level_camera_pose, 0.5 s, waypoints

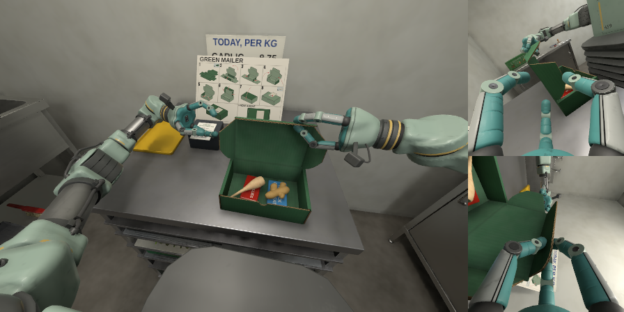R 158 220 364, -88 12 46, 8 -91 40, 0, tips 0 -7 145, 4 8 146, -4 5 146. L -74 279 447, 85 -2 -52, -52 -6 -85, 60, tips 0 38 146, 33 -19 147, -33 -19 147. Base. Head 11 41. Camera 1302, 0 66 75, 100 0 0
R539555341412512546508409540000t500500500i500500500m500500500 L481570362585498448448494415060t500500500i500500500m500500500 B500500500 E500500

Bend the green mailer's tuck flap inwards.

R540562341412505548503401516042t500527480i467474464m533479465 L482570362585498448448494415060i500499500
